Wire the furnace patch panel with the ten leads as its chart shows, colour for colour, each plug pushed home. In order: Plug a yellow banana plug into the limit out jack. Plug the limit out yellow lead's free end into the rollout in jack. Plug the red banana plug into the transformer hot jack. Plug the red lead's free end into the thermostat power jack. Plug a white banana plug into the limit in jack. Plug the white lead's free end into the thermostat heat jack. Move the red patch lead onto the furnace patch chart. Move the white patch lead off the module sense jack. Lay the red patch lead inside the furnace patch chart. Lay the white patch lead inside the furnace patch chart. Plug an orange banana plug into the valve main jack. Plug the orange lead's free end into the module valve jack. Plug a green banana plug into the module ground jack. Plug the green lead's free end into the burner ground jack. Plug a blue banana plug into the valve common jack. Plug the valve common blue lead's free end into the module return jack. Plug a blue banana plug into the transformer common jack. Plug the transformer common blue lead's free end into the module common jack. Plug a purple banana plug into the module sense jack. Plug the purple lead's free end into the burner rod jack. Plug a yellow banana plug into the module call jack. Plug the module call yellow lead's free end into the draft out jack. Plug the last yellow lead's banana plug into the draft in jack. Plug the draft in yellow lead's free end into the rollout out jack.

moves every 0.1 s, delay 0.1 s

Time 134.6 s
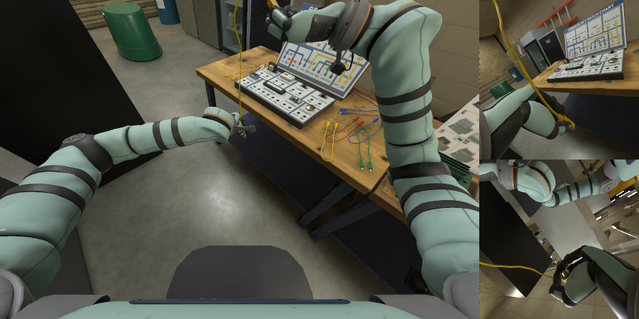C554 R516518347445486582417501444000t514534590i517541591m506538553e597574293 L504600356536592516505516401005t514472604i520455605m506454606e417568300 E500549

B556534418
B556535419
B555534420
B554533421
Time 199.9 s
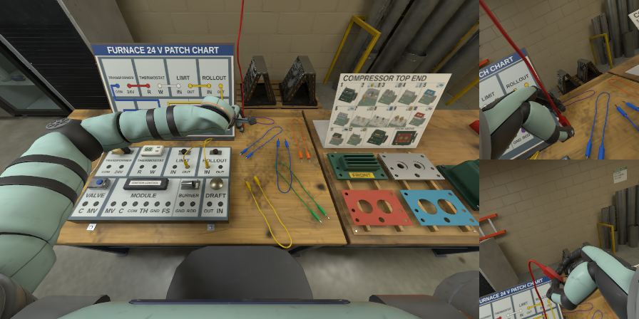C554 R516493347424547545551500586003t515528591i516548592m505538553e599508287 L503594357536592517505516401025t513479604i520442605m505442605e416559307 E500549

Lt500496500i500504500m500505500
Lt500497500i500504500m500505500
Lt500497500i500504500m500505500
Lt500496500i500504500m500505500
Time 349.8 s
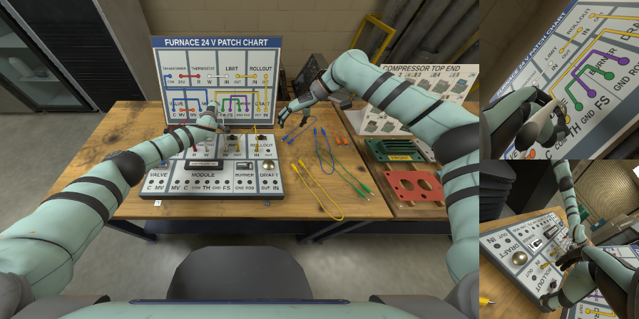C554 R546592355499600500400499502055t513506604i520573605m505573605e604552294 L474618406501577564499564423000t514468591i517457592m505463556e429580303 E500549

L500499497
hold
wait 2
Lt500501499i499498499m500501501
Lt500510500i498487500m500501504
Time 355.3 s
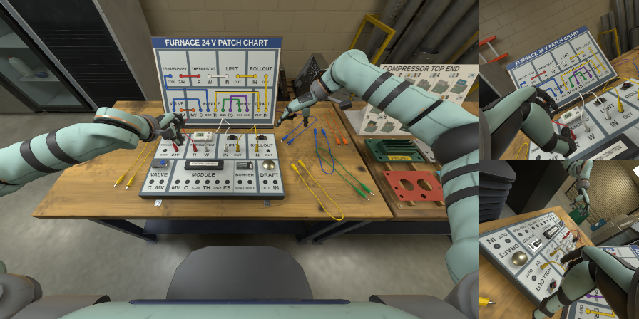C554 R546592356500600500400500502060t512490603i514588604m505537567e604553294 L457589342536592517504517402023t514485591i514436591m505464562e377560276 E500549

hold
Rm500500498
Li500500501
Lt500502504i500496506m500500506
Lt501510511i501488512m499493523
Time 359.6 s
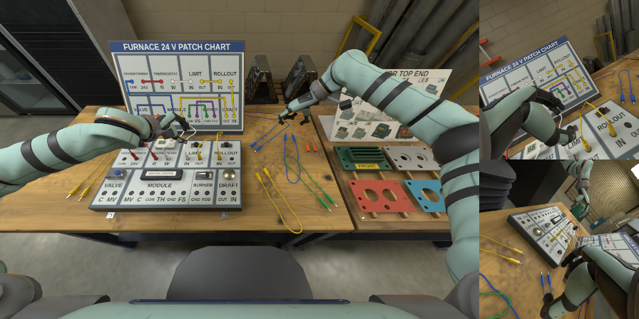C554 R546592356500600500400500502036t513506594i513572595m505537563e601553293 L458589342536592517504517402037t513485604i520436605m505436605e374561275 E500549

B516443499
B514449499
B512456499
B510465500
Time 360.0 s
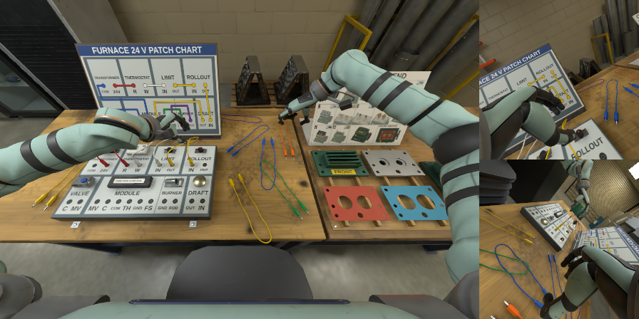C554 R546593355499600500400499502036t513506594i513572595m505537563e600552293 L457589342535592517504517402037t513485604i520436605m505436605e373560275 E500549

B508475500
B504486499
hold
hold
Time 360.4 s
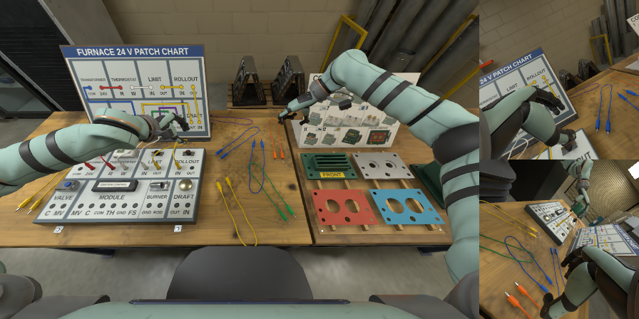C554 R545593355499600500400499502036t513506594i513572595m505537563e602552294 L457589342535592517504517402037t513485604i520436605m505436605e375560275 E500549

hold
hold
hold
hold
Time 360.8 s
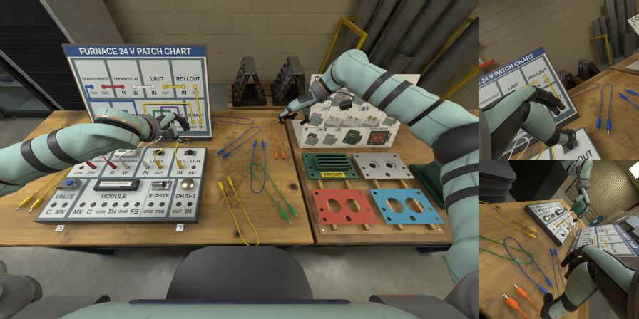C554 R546592356500600500400500502036t513506594i513572595m505537563e605553294 L458589342536592518504517402037t513485604i520436605m505436605e377561277 E500549

hold
hold
hold
hold
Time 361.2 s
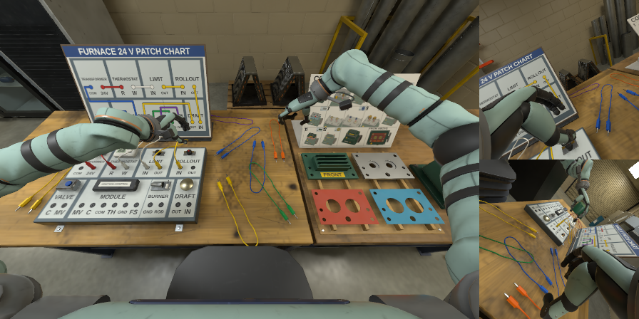C554 R546592356500600500400500502036t513506594i513572595m505537563e604553294 L458589342536592518504517402037t513485604i520436605m505436605e377561276 E500549

R502509499
R504520499
R506531499
R507540498
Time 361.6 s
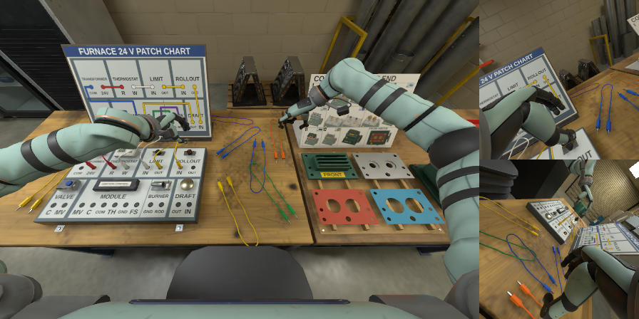C554 R547599356499600500400499502036t513506594i513573595m505537563e604555294 L458589342536592517504517402037t513485604i520436605m505436605e377561276 E500549

R508544498500501500500
R508544498
R508543498
R507541498501501499500
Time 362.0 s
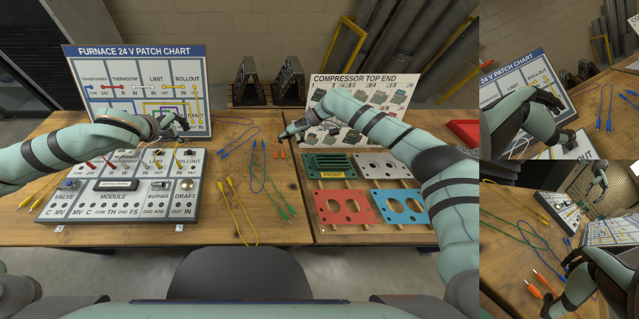C554 R551619355499600499400499502036t513506594i513573595m505537563e603566292 L458589342536592517504517402037t513485604i520436605m505436605e377561276 E500549

R505535499
R503528499
R502521499
R501516499
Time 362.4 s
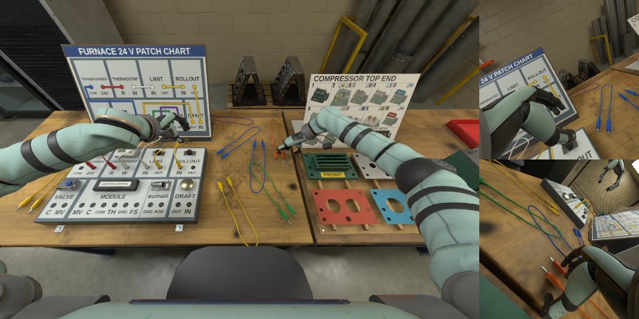C554 R553635355500600500400500503036t513506594i513573595m505537563e600574291 L458589342536592517504517402037t513485604i520436605m505436605e377561276 E500549

R500511498e495503502
R500507498t500502498i500498497
R500504499t500501500i500499500
R500503499t500504500i501496500m500500498
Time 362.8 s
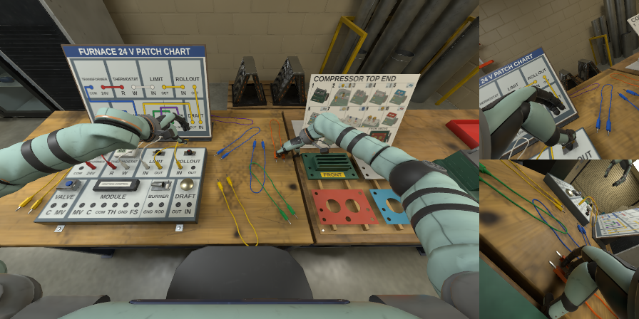C554 R553640355500600500400500503034t513507593i513571594m505537563e599577291 L458589342536592517504517402037t513485604i520436605m505436605e377561276 E500549

R500502499t500507499i501493499m500500497
R500503499t500506498i501494498
Rt500506498i501493498m500500497
R500504499t500503499i500496498m500500497
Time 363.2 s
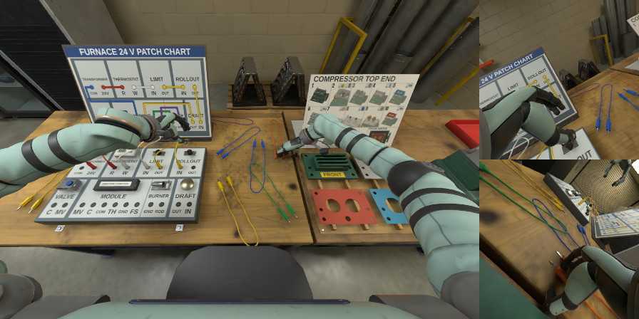C554 R553640356499600500400499503026t513513592i513566592m505537560e598577291 L458589342536592518504517402037t513485604i520436605m505436605e377561277 E500549

Rt500505498i500495498
R498502499t500505498i500497499m500500497
Rt501506498i501497500
R498499499t501503499i500498500m500500498
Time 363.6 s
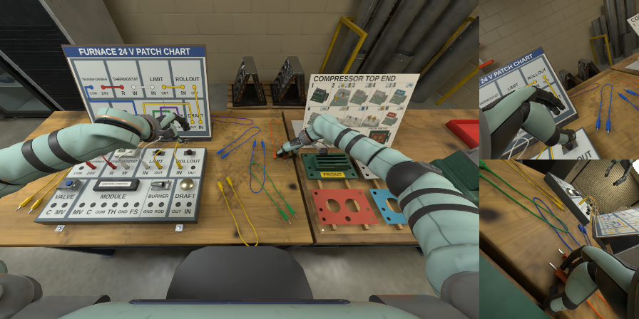C554 R552641355499600500400499503017t513519590i514560590m505537556e597578291 L458589342536592517504517402037t513485604i520436605m505436605e377561277 E500549

R498498498t501504499i501496500m500500498
Rt501500501i500498502m500500507
Rt500498501i500500501
R500498499t500501500i500497500m500500505
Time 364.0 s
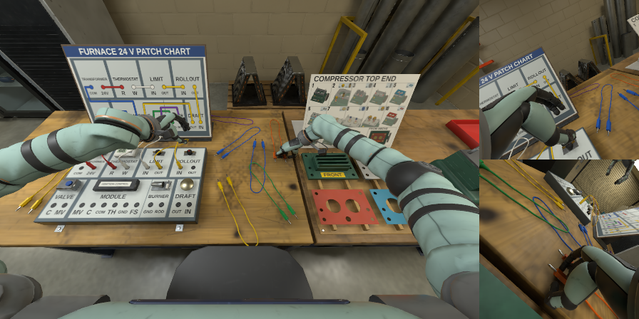C554 R552641355500600500400500503012t514522590i515557591m505536558e597578291 L458589342536592518504517402037t513485604i520436605m505436605e377561276 E500549

Rt500503500i500496500m500500502
Rt500504500m500500501
Rt500504501i500496501
Ri500496500
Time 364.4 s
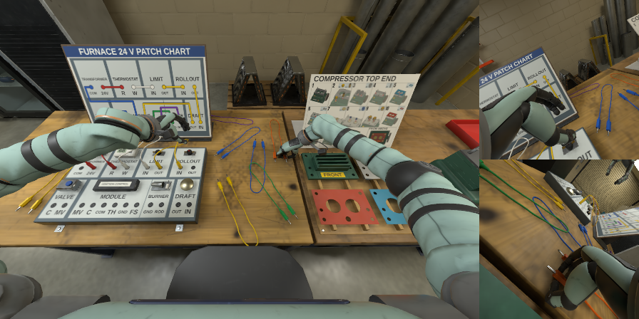C554 R552641355500600500400500503008t514524590i515554591m505536562e597578291 L458589342536592517504517402037t513485604i520436605m505436605e377561276 E500549

Ri500495500
Rt500502500i500495500
Rt500499499i500499500
R500499499t501502498i501498498m500500499
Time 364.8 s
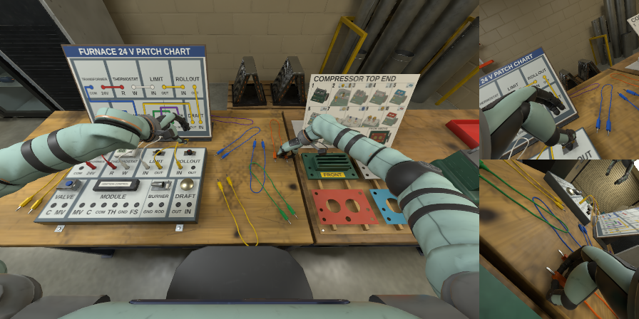C554 R552641355500600500400500503004t514526591i515550592m505536562e597578291 L458589342536592518504517402037t513485604i520436605m505436605e377561276 E500549

Rt501505497i501496497m500500497
Rt501506497i501495497
Rt501506498i501494498m500500497
Rt501506498m500500497
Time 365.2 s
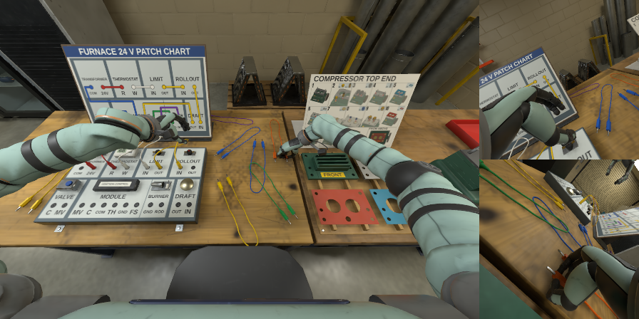C554 R552641355500600500400500503003t515527590i516549590m505536560e597578291 L458589342536592517504517402037t513485604i520436605m505436605e377561276 E500549

hold
Rt500507497i500494498m500500497
hold
R500497499i501494498m500500497
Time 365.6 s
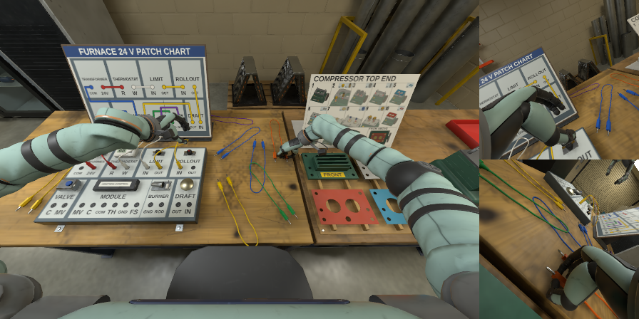C554 R552641355500600500400500503003t515527590i515548591m505536556e597578291 L458589342536592517504517402037t513485604i520436605m505436605e377561276 E500549

R500496499
R500494499
R500491499t501508497i501494497m500501499
R500486498
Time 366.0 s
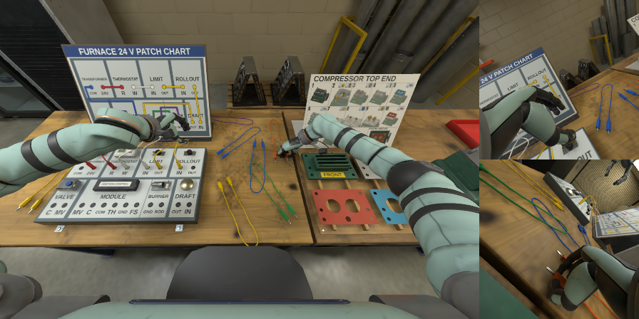C554 R552640355500600500400500503002t514527590i516548591m505536554e598577291 L458589342536592517504517402037t513485604i520436605m505436605e377561276 E500549

R500480498501499500500
R499473497504499500500
R498466496506499501500
R498459495508499501500
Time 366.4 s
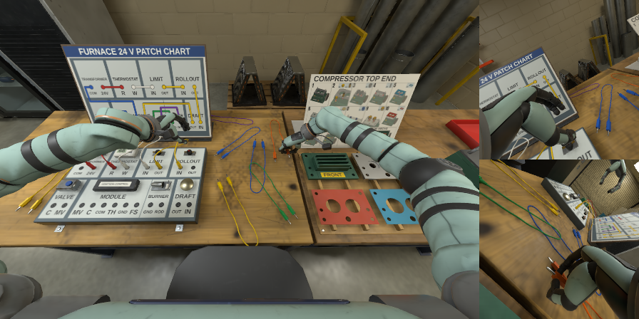C554 R551630355500600504400500502003t515527590i515548591m505537553e602573290 L458589342536592517504517402037t513485604i520436605m505436605e377561276 E500549

R497454493510498500500
R497451492512497500500
R497450492513498501500e518477490
R497450492513498501500e516475491
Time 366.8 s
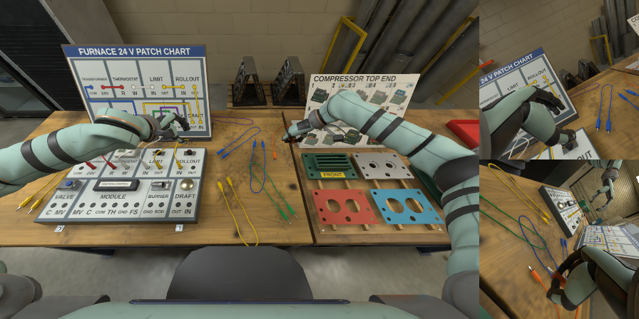C554 R550610353500598521400500500003t515527590i515548591m505537553e611565285 L458589342536592517504517402037t513485604i520436605m505436605e377561276 E500549

R497449492513497501500e513478491
R496449492513497501500
R496449493513497501500
R497449492513498502500
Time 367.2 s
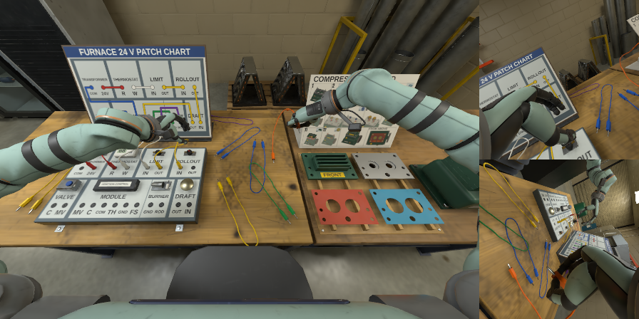C554 R548587350499591541400500496003t515527590i515548591m505537553e618554281 L458589342536592517504517402037t513485604i520436605m505436605e377561276 E500549

R497449492513498502500
R497450493513497501500
R497450493513497501500
R496450492514498502500
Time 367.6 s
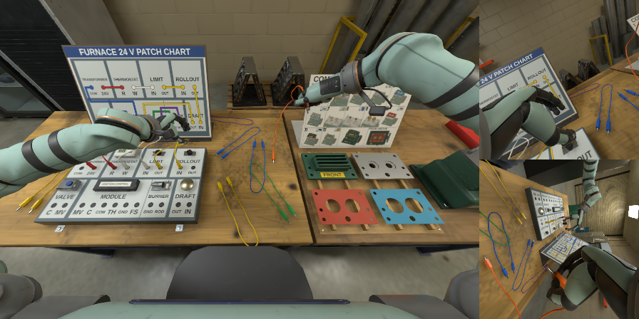C554 R547565348496581559400500492003t515527590i515548591m505537553e621546277 L458589342536592517504517402037t513485604i520436605m505436605e377561277 E500549

R496450492514498502500
R497450492513497502500
R497451493513497502500
R497451493513497502500
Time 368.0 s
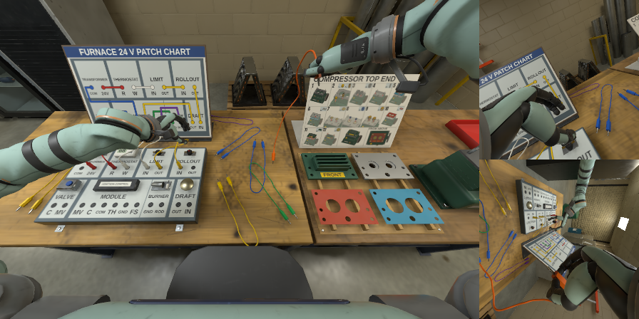C554 R545542345491566574401500489003t515527590i515548591m505537553e623539274 L458589342536592517504517402037t513485604i520436605m505436605e377561277 E500549

R495451493513497502500
R491452495511495502500
R486455497509493502500
R479459500507490502500
